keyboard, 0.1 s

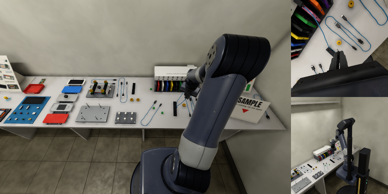R 289 617 481, 14 98 14, 81 -3 -58, 6. Base. Head 0 52. Camera 1541, 0 79 61, 100 0 0

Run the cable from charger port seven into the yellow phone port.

> a9 f5 w19 q7 j1 x6
